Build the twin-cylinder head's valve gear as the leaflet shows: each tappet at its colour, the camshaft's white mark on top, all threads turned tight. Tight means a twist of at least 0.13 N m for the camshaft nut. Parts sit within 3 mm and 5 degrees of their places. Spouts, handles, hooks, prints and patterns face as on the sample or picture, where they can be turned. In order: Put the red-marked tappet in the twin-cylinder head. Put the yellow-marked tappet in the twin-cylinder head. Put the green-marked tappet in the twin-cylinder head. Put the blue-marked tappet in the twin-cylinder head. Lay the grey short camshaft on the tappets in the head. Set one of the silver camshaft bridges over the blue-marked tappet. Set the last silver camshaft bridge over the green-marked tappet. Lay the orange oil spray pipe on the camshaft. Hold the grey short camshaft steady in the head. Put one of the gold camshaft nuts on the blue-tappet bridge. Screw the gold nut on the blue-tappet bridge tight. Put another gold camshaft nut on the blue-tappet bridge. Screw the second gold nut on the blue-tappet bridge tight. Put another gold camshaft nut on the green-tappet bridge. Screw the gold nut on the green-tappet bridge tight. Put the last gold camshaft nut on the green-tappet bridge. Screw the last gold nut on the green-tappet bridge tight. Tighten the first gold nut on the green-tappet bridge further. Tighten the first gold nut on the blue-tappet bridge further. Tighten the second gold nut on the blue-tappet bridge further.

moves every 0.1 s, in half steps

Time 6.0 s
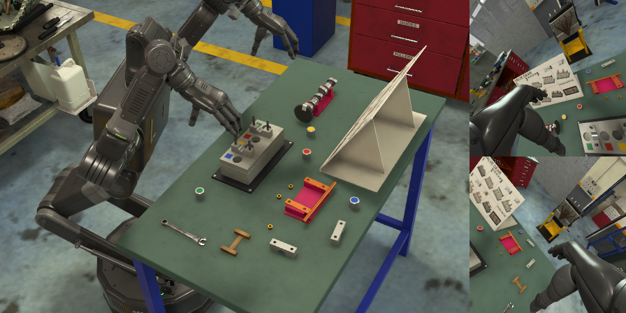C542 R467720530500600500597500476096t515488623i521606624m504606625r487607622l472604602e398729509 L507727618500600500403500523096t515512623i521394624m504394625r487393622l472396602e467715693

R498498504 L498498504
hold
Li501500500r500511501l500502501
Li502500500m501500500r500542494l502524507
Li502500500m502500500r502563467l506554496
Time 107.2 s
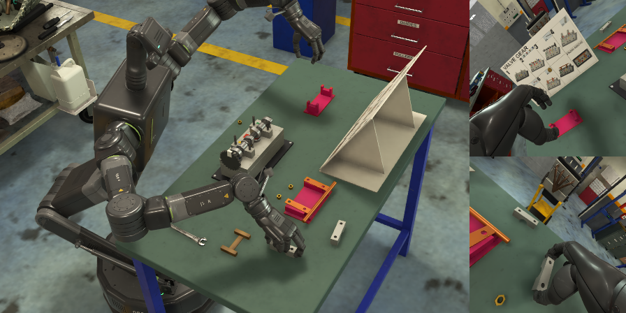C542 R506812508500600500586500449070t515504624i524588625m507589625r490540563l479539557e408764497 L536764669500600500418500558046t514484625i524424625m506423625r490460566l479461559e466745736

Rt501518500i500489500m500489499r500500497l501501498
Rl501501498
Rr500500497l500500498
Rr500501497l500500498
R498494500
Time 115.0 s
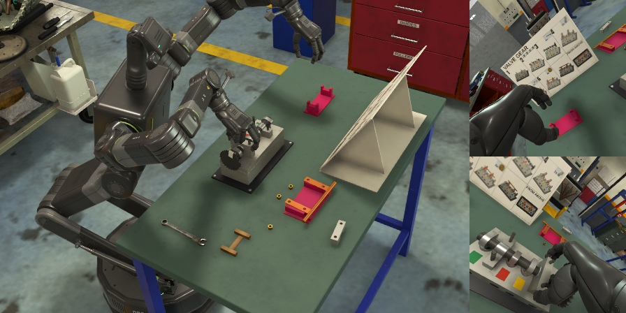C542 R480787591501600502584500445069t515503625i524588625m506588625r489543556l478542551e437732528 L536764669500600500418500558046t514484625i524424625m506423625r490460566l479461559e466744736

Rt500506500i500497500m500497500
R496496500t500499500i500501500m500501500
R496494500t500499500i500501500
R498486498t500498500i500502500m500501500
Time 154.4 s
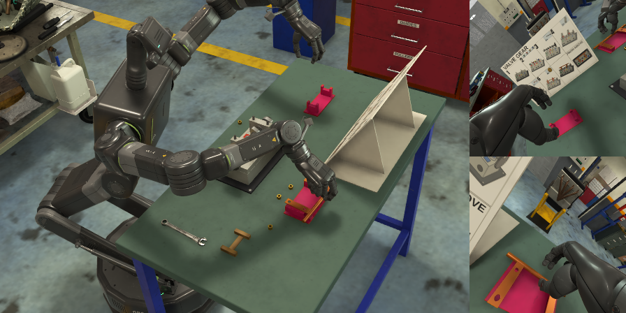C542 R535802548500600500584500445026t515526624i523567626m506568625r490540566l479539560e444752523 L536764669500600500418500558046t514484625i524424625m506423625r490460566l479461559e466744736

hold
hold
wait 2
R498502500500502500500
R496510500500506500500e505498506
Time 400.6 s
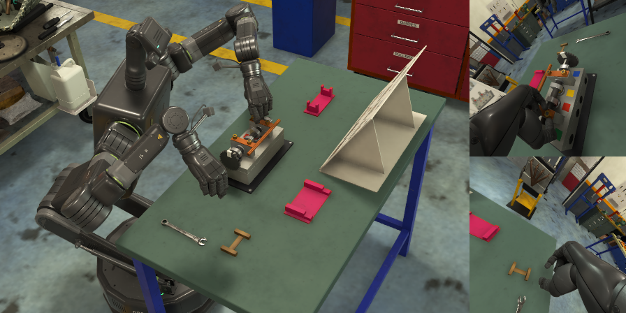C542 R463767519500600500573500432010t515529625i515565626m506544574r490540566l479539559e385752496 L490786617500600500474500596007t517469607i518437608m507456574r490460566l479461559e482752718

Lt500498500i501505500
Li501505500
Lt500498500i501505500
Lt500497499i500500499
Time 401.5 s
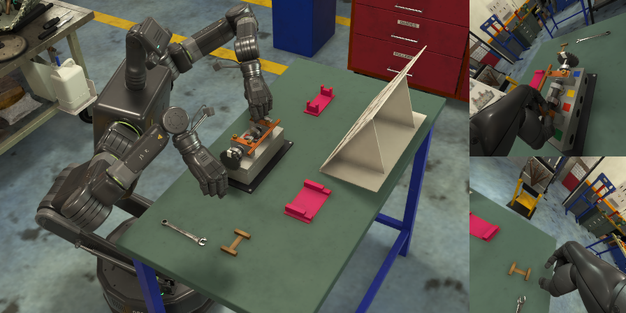C542 R463767519500600500573500432010t515529625i515565626m506544574r490540566l479539559e385752496 L490786617500600500474500596000t518465606i519442608m507456572r490460564l479461557e482752718

Lt503479486i505523484m500500497r500500497l501499498
Lm500500497l501499498
Li505523483m500500497r500500497l501499498
Lm500500497r500500497l500500498
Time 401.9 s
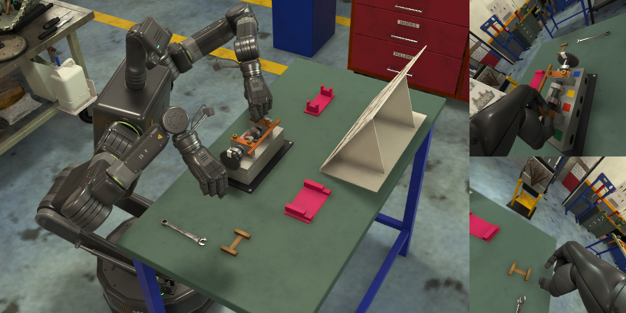C542 R463767519500600500573500432010t515529625i515565626m506544574r490540566l479539559e385752496 L490786617500600500474500596000t518465607i518442609m507456568r490460561l479460555e482752718

hold
L498500504500516500500m500500497r500499497l500500498
L498500502500546500500
L496500502500566500500
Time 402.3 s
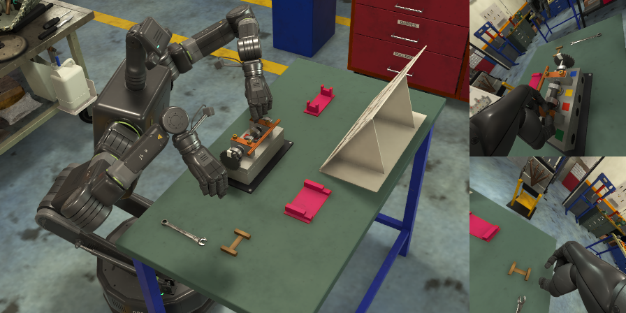C542 R463767519500600500573500432010t515529625i515565626m506544574r490540566l479539559e385752496 L490786617500600500488500599000t519464606i518442609m507456565r490459557l479460552e483755717

L496500502500574500500t501479485m500499498r499499499l500499499
L496500502500576500500e522526460
L496500502500576500500
L496500502500576500500r500498499l500499499
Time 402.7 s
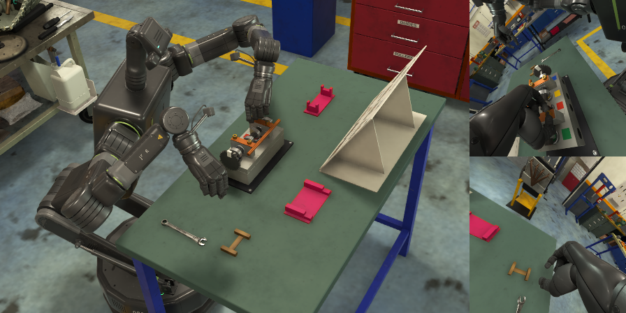C542 R463767519500600500573500432010t515529625i515565626m506544574r490540566l479539559e385752496 L490786617500600500540500592001t519464606i518442609m507455563r490458557l478459551e488761710

L496500502500576500500
L496500502500576500500e518510433
L496500504500576500500
L496500504500560500500
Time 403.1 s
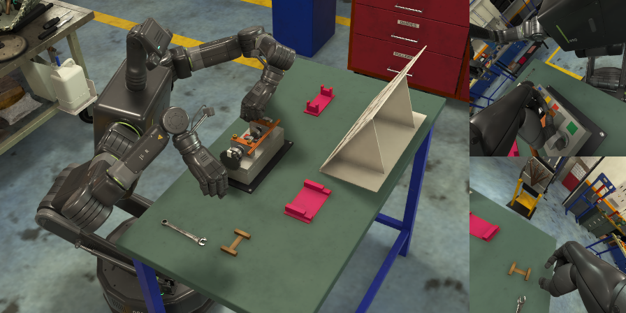C542 R463767519500600500573500432010t515529625i515565626m506544574r490540566l479539559e385753496 L490786616500600499582501558001t519464607i518442609m507455563r490457556l478458551e492764697

L495500506500532500500
hold
hold
Lt499483490i504519487
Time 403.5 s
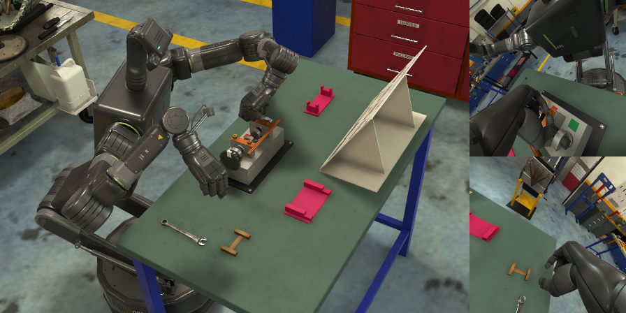C542 R463767519500600500573500432010t515529625i515565626m506544574r490540566l479539559e385752496 L490786616499600499589501546001t521465607i518442609m507455563r490457556l478458551e492764693

L497500506502502498500t499494497i501507496
L497500506502504498500t500501500i500499500
L497500506t500502500
L498500504500504500500i500498500
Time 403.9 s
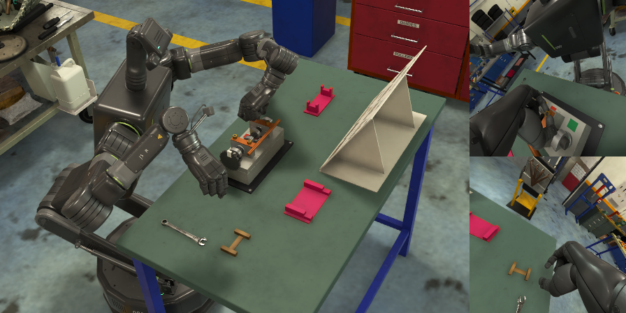C542 R463766519500600500573500432010t515529625i515565626m506544574r490540566l479539559e386752496 L489786616500600500590500544003t520466607i518440609m507455563r490457556l478458551e492764693

Lt501503500i500498500
L500498502500502500500t500505500i499494499m500500502r500501501l500501501
L500498502500502500500t498506500i499492499m500501506r500501502l501503503
Lt497504500i499495499r500502506l500501504
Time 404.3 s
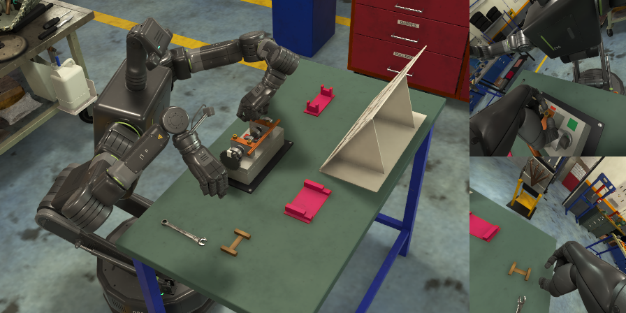C542 R463767519500600500573500432010t515529625i515565626m506544574r490540566l479539559e385753496 L490786616500600500591500542012t520472607i517433608m507456567r490458557l478460552e492764692

Lm500500506r500501504l501502504
Li500501500m500500506r500501507l501501506
Lr500501505l501501504
L498498502500496500500r500501503
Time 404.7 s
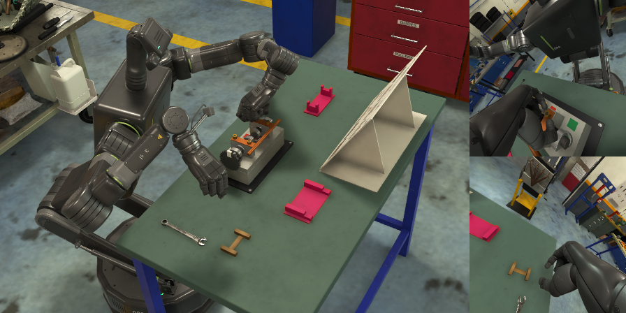C542 R463767519500600500573500432010t515529625i515565626m506544574r490540566l479539559e385753496 L490786616500600500591500542013t518473607i517434608m507456573r490460565l479461558e493764692

L498498504500476500500r500500502l500500501
L500498504500454500500r500500501l500500501e492492545
L502498504500432498500m499500501
L502496504500418498500
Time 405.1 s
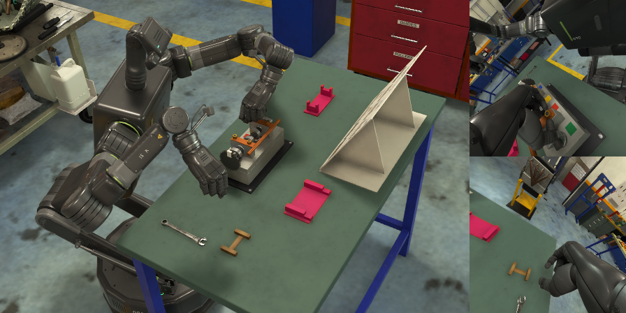C542 R463766519500600500573500432010t515529625i515565626m506544574r490540566l479539559e385752496 L490786616500600501568499573013t518473607i517434608m506456574r490460566l479461559e491763700

L500498504498412500500
L500498504498412500500e474474572
L500498504498410500500
L497498506500412500500
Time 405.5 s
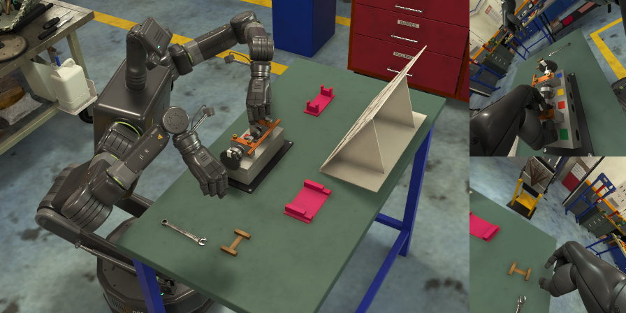C542 R463767519500600500573500432010t515529625i515565626m506544574r490540566l479539559e385753496 L490786617500600500510500600013t518473607i517434608m506456574r490460566l479461559e486758714

L498498504500424500500
L498498504498440500500
L498498502498464500500
hold
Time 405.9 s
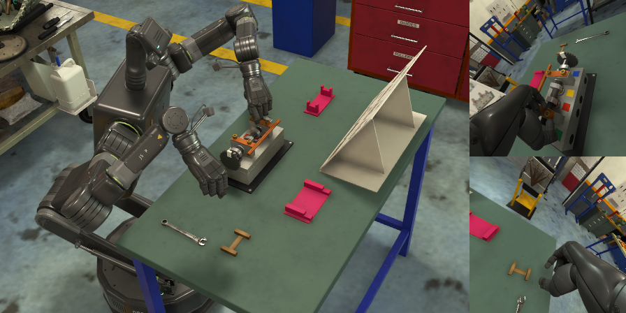C542 R463766519500600500573500432010t515529625i515565626m506544574r490540566l479539559e385752496 L490786617501600500474500596013t518473607i517434608m506456574r490460566l479461559e482752718

L500498502
hold
Lt500497500i501504500
Lt500495500i501506500
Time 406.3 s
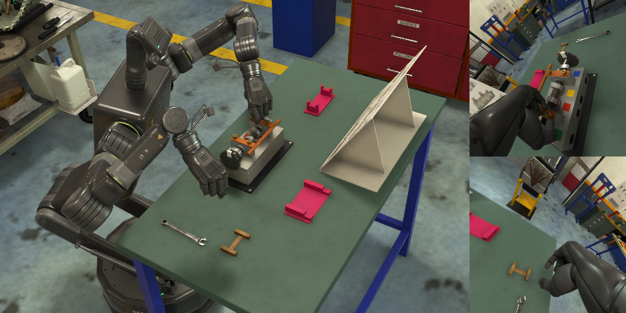C542 R463767519500600500573500432010t515529625i515565626m506544574r490540566l479539559e385752496 L490786617500600500474500596010t518471607i518435608m506456574r490460566l479461559e482752718

hold
Li501506500
Lt500498500i501506500
Li500506500
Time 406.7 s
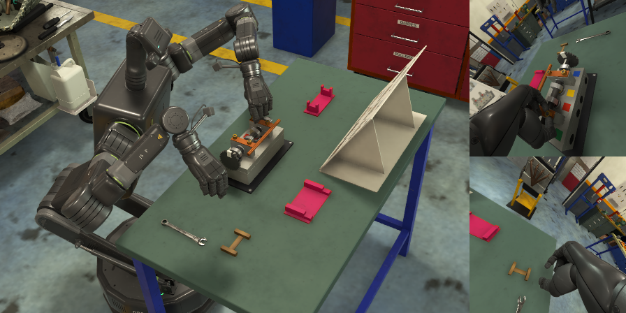C542 R463767519500600500573500432010t515529625i515565626m506544574r490540566l479539559e385752496 L490786617500600500474500596003t518467607i519442609m506456574r490460566l479461559e482752718

Lt500497500i500501499
Lt500498500
Lt501493496i502510494m500500499r500500499l500500499
Lt502485490i504518488m501500497r500500497l501500497
Lt503479486i505524483
Lm500500497r500500497l501499497
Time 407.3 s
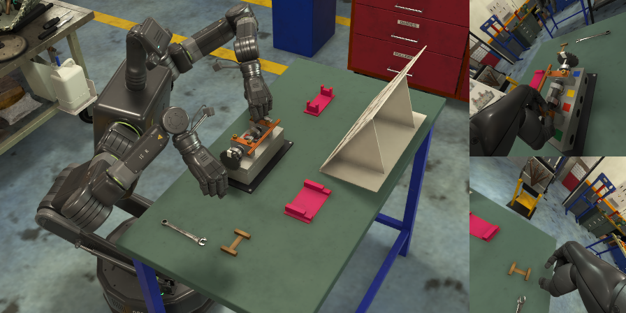C542 R463767519500600500573500432010t515529625i515565626m506544574r490540566l479539559e385752496 L490786617500600500474500597001t518465606i518443608m507456572r490460564l479461557e482752718

Lm500500497r500500497l501499497
Lm500500497
Lt502478485m500500497r500500497l500500498
L498498504500502500500
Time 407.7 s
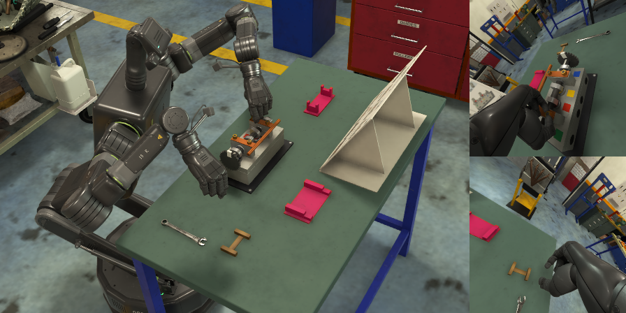C542 R463767519500600500573500432010t515529625i515565626m506544574r490540566l479539559e385752496 L490786617500600500474500597001t518465607i518443609m507456568r490460560l479460554e482752718

L498498504500518500500m500500497r500499497l500500498e502504496
L498500504500536500500
L498500502500546502500t502479485m500500497r500499498l500499498
L498500502500546502500
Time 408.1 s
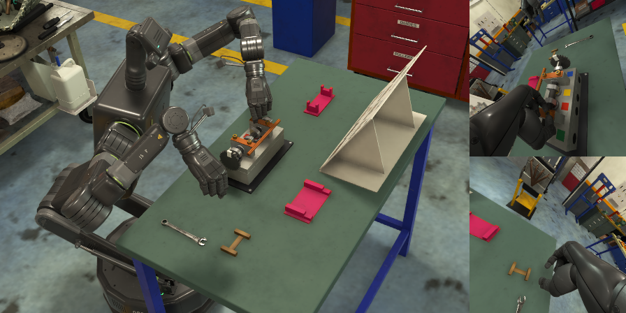C542 R463767519500600500573500432010t515529625i515565626m506544574r490540566l479539559e385752496 L490786617500600500494500600001t520465607i518443609m507456565r490459558l479460552e484755717

L496500504500532500500m500499498r499499499l500499499
L496500504
hold
Lr500499499l500499500
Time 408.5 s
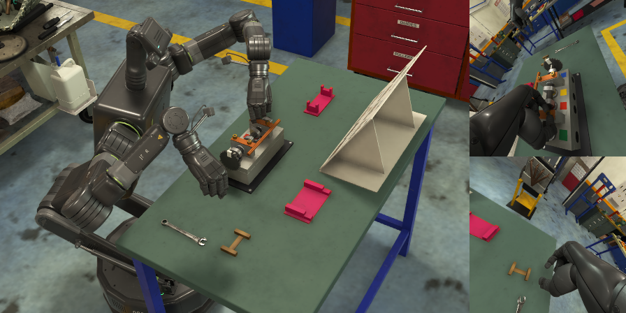C542 R463767519500600500573500432010t515529625i515565626m506544574r490540566l479539559e385752496 L490786617500600499507501600001t521465607i518442609m506455563r490458557l478459551e485757716

L496500504500506500500
L496500504502532500500
L494500503502556500500e517518467
L494500503500546500500i506524481m500500499
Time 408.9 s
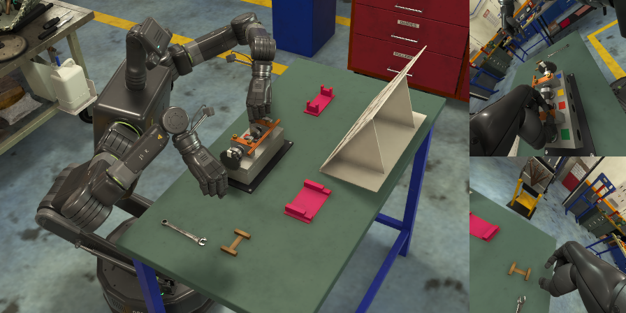C542 R463767519500600500573500432010t515529625i515565626m506544574r490540566l479539559e385752496 L491786616500600500527500596001t521465607i518442610m506455563r490457556l478458551e487759712

hold
hold
hold
L494500505502504500500t499484491i505520486
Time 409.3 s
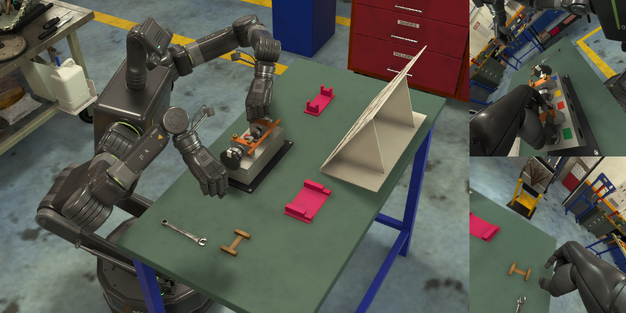C542 R463767519500600500573500432010t515529625i515565626m506544574r490540566l479539559e385752496 L491786616500600499534501594001t520465606i518442610m507455562r490457556l478458551e487760711

Lt499494497i501508496
L494500505502504500500t500501500i500499500
L494500505500504500500t501502500
L494500503500504500500t502503500i500498499
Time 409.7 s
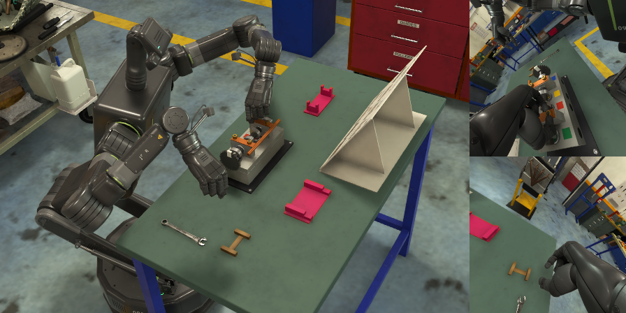C542 R463766519500600500573500432010t515529625i515565626m506544574r490540566l479539559e385752496 L490786617500600500536500593003t520466606i518440610m507455562r490457556l478458551e487760711

L498500504500504500500t501503500i500498499
L500500502500504500500t500506501i499494499m500500502r500501501l500501501
Lt498506501i499492498m500501506r500503503l500500503
Lt497503500i499495498m500501509r500502506l500501504
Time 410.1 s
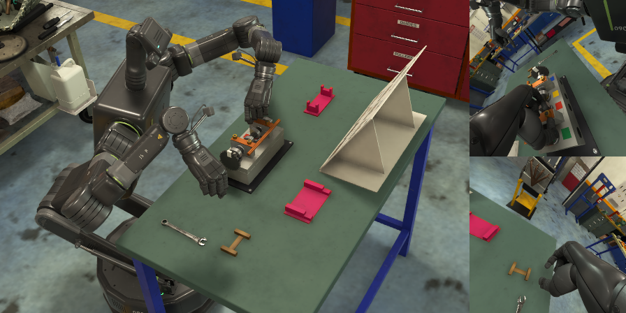C542 R463767519500600500573500432010t515529625i515565626m506544574r490540566l479539559e385752496 L490786617500600500539500592011t520472607i517434609m507456565r490459557l478459552e488760710

Li500499499m500501507l501503504
Lm500500505r500500503l501502505
Lm500500503r500500502
L498496502i500501500r500500502
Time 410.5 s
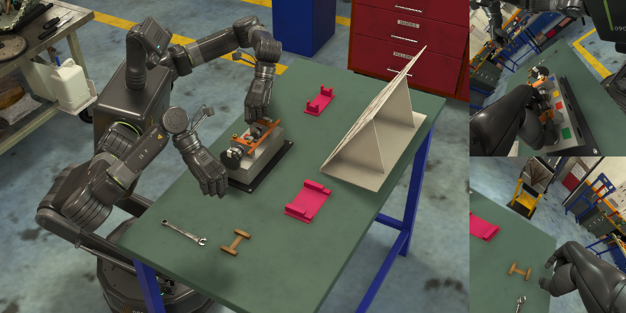C542 R463767519500600500573500432010t515529625i515565626m506544574r490540566l479539559e385752496 L490786617500600500539500592012t518472606i517433608m507457573r490460563l479461558e488760710

L498488502r500500502l500500502
L500478502m500500501r500500502
L506472499500490500500r500500502
L515472493500478500500
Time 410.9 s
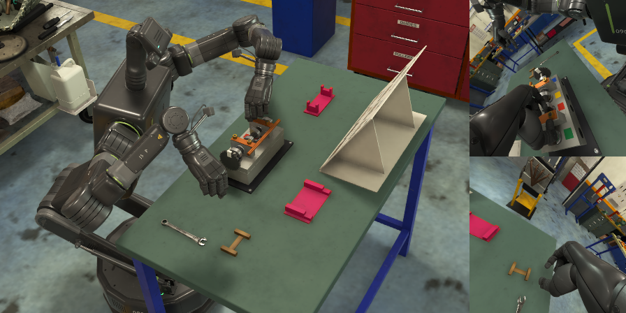C542 R463767519500600500573500432010t515529625i515565626m506544574r490540566l479539559e385752496 L491783616500600500536500593012t518472606i517434608m507457574r490460565l478461560e488759710

L519480490500470500500
L523486486498464500500e494476499
L523490486498462500500
L523490488500462498500
